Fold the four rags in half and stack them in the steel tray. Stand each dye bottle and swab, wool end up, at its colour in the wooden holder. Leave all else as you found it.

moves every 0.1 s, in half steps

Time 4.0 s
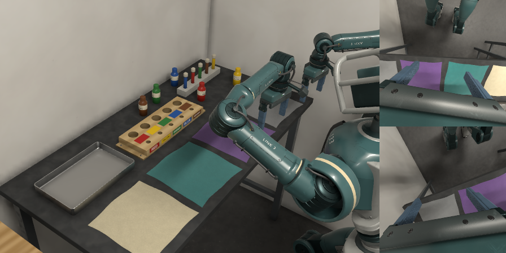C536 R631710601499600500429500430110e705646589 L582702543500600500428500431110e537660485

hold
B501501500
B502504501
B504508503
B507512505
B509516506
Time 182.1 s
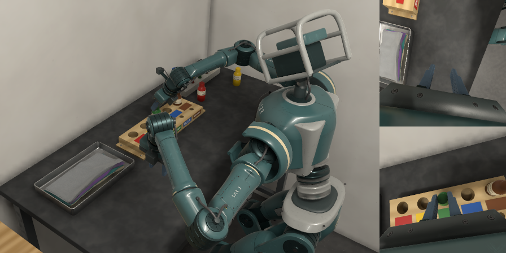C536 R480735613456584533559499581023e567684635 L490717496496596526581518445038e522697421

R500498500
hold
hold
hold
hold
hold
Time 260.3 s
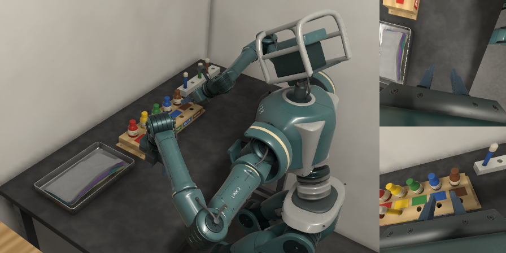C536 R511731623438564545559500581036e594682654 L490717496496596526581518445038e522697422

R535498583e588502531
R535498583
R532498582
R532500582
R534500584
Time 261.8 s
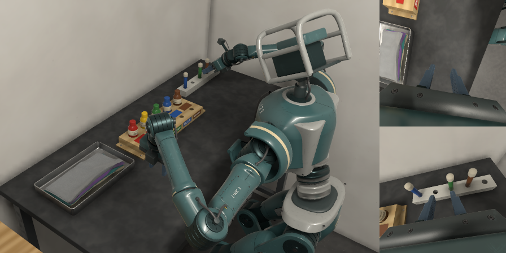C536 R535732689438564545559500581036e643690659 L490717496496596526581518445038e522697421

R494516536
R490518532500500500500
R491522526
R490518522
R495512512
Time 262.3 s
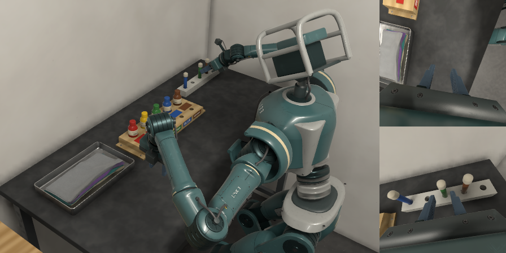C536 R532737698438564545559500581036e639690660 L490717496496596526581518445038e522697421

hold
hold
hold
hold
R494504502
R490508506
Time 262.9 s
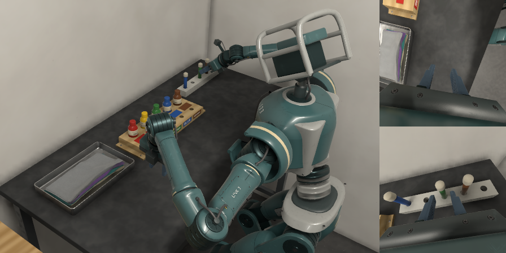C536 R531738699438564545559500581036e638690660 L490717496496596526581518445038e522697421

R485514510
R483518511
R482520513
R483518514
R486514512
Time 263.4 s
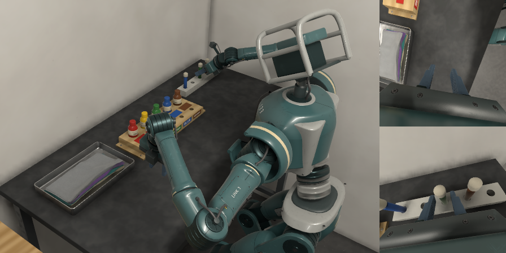C536 R527743702438564545559500581036e632691661 L490717496496596526581518445038e522697421

R488510507
hold
hold
hold
R500500500499500498497
hold
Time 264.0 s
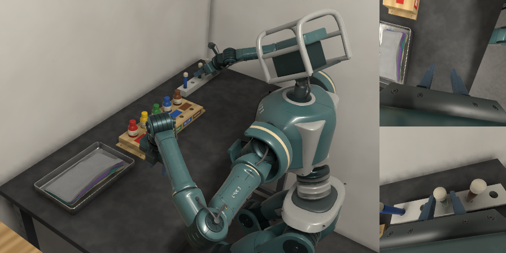C536 R525744703438565545559500581033e630691661 L490717496496596526581518445038e522697421

R500500500500500500497
hold
R501500502498500501497
hold
R500500500500500500497
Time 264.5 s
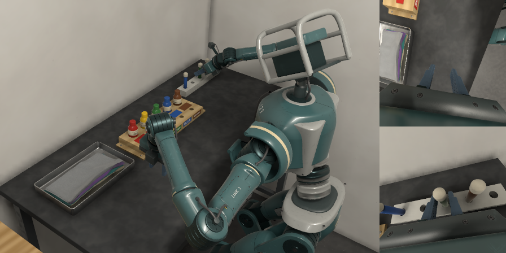C536 R525743703438565544559500581027e630691661 L490717496496596526581518445038e522697421

hold
R499500498500500500497
R500500500
R500500500500500500497
hold
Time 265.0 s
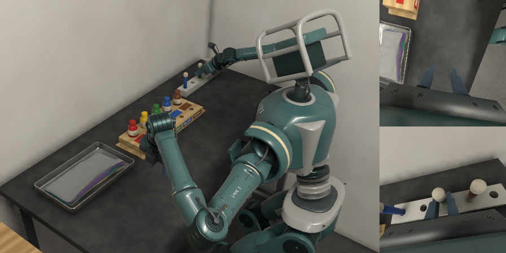C536 R525743703438565545559500581018e630691661 L490717496496596526581518445038e522697421

R500500500500500500497
hold
R500500500500500500497
hold
R500500500500500500497
hold
R500500500500500500497
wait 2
R500496500
R500490500
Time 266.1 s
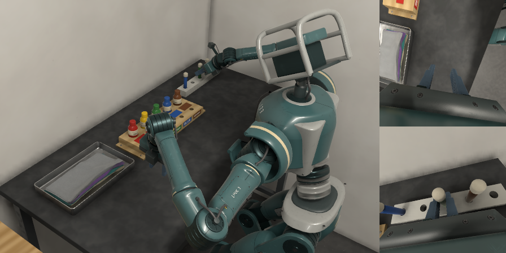C536 R525743703438565545559500581015e630691661 L490717496496596526581518445038e522697421

R500482500
R500478500
R500472500
R500468500
R502472499
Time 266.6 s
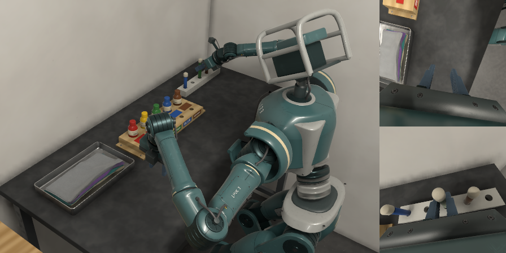C536 R526737703438565545559500581015e631689661 L490717496496596526581518445038e522697421

R505474496
R511478485
R518484475e523494496
R522488464e527496495
R521492454e529496494
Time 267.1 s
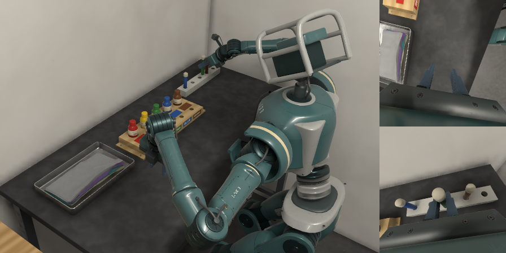C536 R529731697438564545558500581015e637688660 L490717496496596526581518445038e522697421

R515494446e520502496
R506496438e512504498
R498498429e500500500
R492500421e490492501
R486500418e481490503
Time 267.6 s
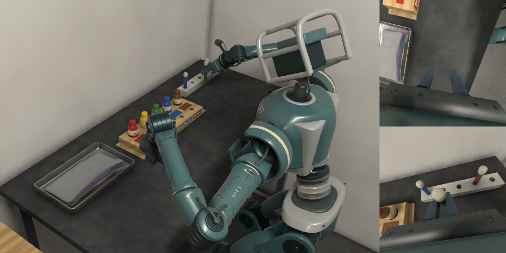C536 R531730679438565545559500581015e639687660 L490717496496596526581518445038e522697421

R480498420
R479500421
R476502421
R473502421
R469502422
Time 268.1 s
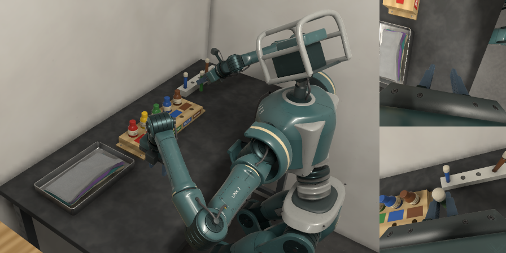C536 R525730657438565545559500581015e627685661 L490717496496596526581518445038e521697422

R467502423e432486500
R464502426e425484495
R463502427e421486490
R461500428e419488484
R460500430e421490480
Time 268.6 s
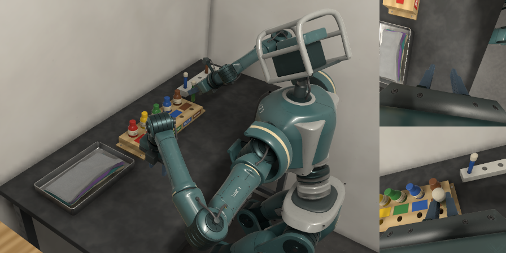C536 R516731638438565544558500581015e606682658 L490717496496596526581518445038e522697421

R457502429e419494474
R456502432e418498467
R456502435e424498465
R457502439e435496466
R461504447e442498465
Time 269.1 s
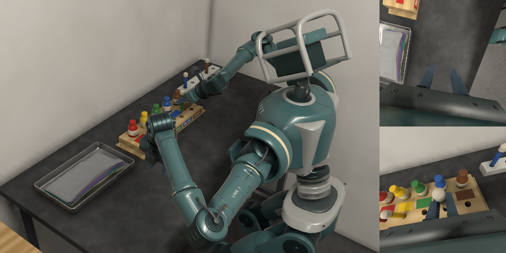C536 R504731619438565544559500581015e584681649 L490717496496596526581518445038e522697422

R465504451
R470506457
R475508464500498503500
R477510467
R483512473500500500500
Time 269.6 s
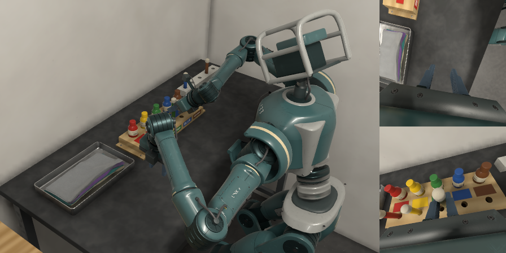C536 R495733606438565544558501581015e573682640 L490717496496596526581518445038e522697422

R486510480
R493506488
hold
hold
hold
R500502500
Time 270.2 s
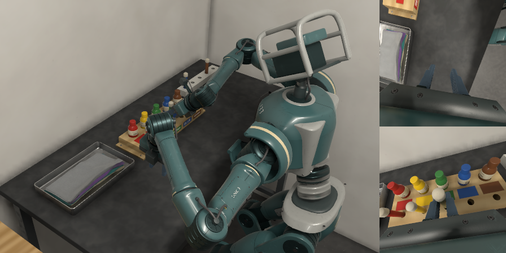C536 R493735603438565544558500581015e570684638 L490717496496596526581518445038e522697422

R501504502
R501506502
R501506502
R500506500
R500508500
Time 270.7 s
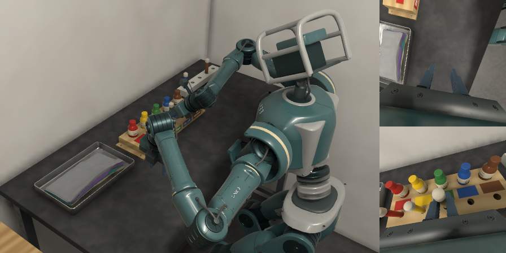C536 R494736603438565544558500581015e570684638 L490717496496596526581518445038e522697422

R500508500
R500508500
R500508500
R500506500
hold
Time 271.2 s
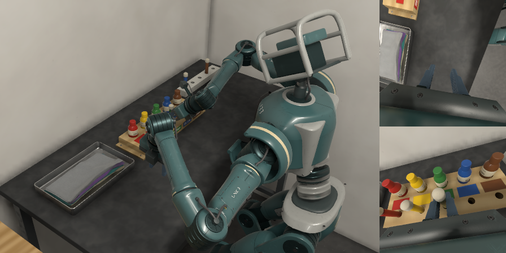C536 R494739603438565544558500581015e570686638 L490717496496596526581518445038e522697422

hold
R500506500
R500512500
R500518500
R502520499
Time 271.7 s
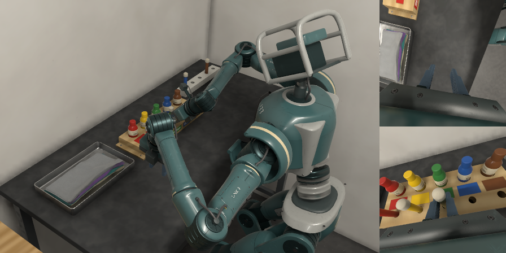C536 R494742603438565544558500581015e569687638 L490717496496596526581518445038e522697422

R502518499e497502497
R500514500
hold
R500502500
hold
hold
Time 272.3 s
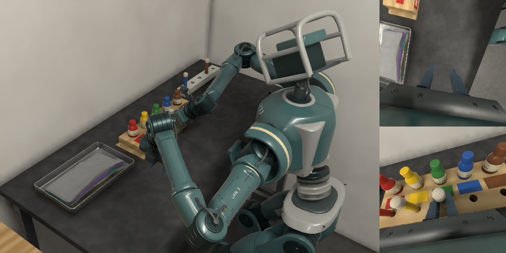C536 R494744603438565544558500581015e569688638 L490717496496596526581518445038e521698422

R500502500500500500521
R500500500
hold
hold
hold
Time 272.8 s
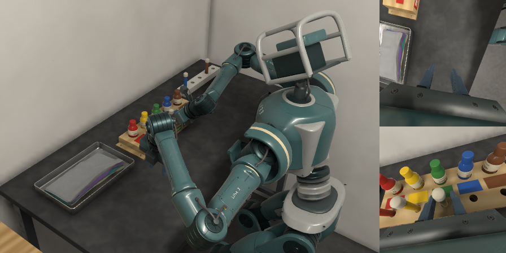C536 R494744603438565544558500581036e569688638 L490717496496596526581518445038e521698422

hold
hold
hold
hold
hold
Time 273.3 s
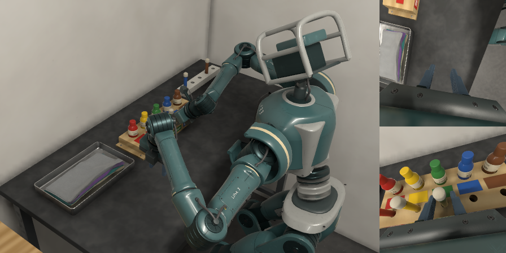C536 R494744603438565544558500581036e569688638 L490717496496596526581518445038e521698422

hold
hold
R508490491
R517480483
R526474481
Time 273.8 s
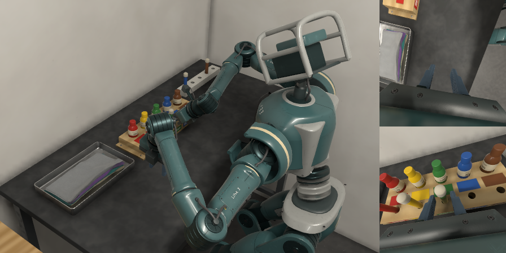C536 R496742601438565544558500581036e569687637 L490717496496596526581518445038e521698422

R531470484
R539466494
R546468508
R542474541
R538480570e568484550
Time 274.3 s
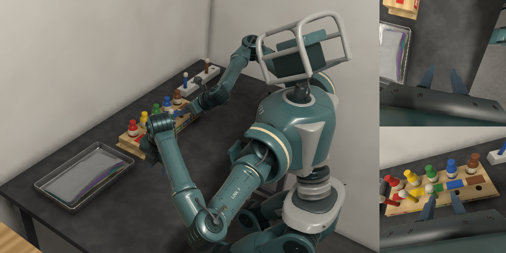C536 R507733605438565544558500581036e576682643 L490717496496596526581518445038e521698422

R532488585e582486554
R530492589
R527496589
R525494589
R522496589e583504527
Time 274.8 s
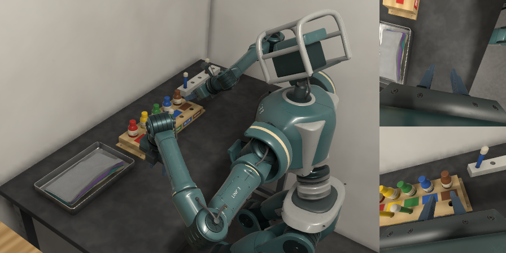C536 R515731630438565544558501581036e600682656 L490717496496596526581518445038e522697422

R519496591e579502520
R516498591e572508515
R513500591e563510510
R507504590
R503506591
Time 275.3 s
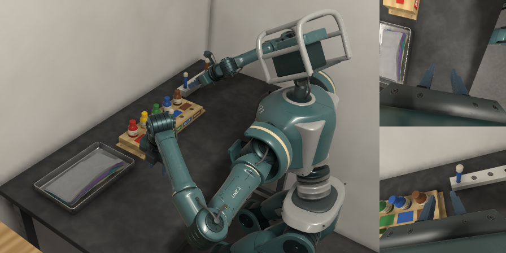C536 R518731655438564544558501581036e619684660 L490717496496596526581518445038e522697421

R500508581
R495510569
R491516555
R487520544
R488522533e490504501
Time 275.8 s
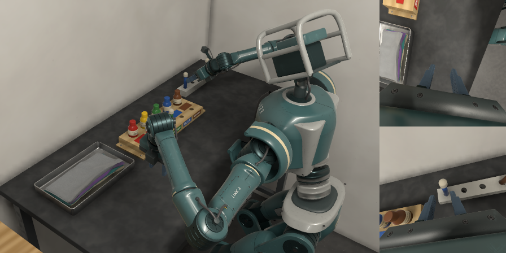C536 R515735672438564544558501581036e623687661 L490717496496596526581518445038e522697421

R491522523e489498499
R493514514e492498499
Re497502500
hold
R502500499502500499500
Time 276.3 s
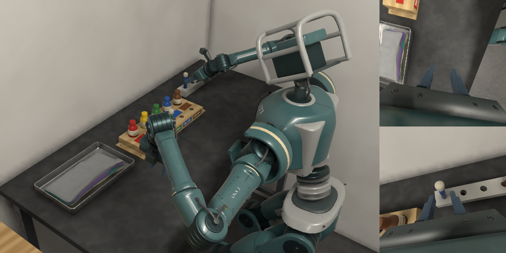C536 R514737674438564544558500581036e621687661 L490717496496596526581518445038e521697422

hold
hold
R494504502
R490510506
R486514509
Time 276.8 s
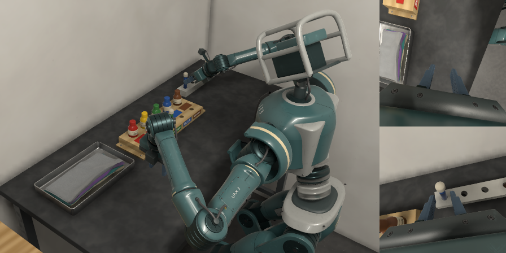C536 R513738675438564545558500581036e620687661 L490717496496596526581518445038e521697422

R486516512
R483518511
R482518513
R485516510
R490510506
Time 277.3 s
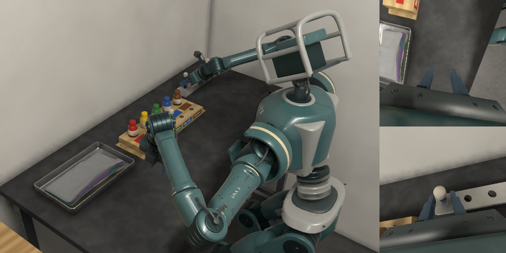C536 R509743678438564545558500581036e615689661 L490717496496596526581518445038e521697422

R495506504
hold
hold
hold
R500500500500500500497
hold
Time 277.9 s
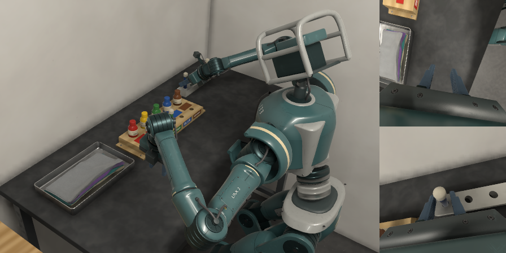C536 R508744678438564545558500581033e614690661 L490717496496596526581518445038e521697422

R500500500500500500497
hold
R500500500500500500497
hold
R500500500500500500497
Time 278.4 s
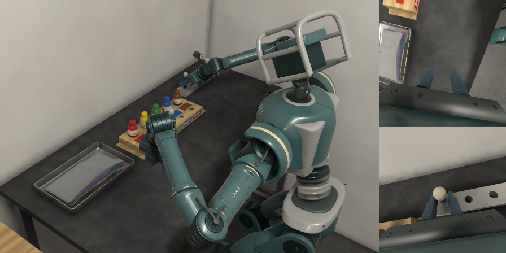C536 R508744678438564545558500581027e614690661 L490717496496596526581518445038e521697422

hold
R500500500500500500497
hold
R500500500500500500497
hold
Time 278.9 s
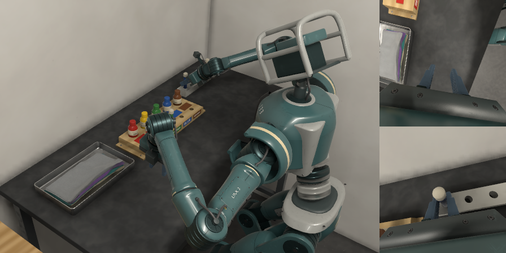C536 R508744678438564545558500581018e614690661 L490717496496596526581518445038e521697422

R500500500500500500497
hold
R500500500500500500497
hold
R500500500500500500497
hold
R500500500500500500497
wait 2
R500494500
R500488500
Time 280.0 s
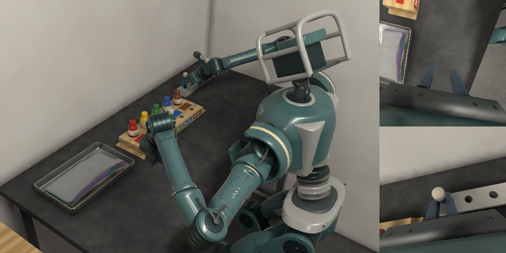C536 R508743678438564545558500581015e614689661 L490717496496596526581518445038e521697422

R500482500
R500478500
R500472500
R500470500
R503470497
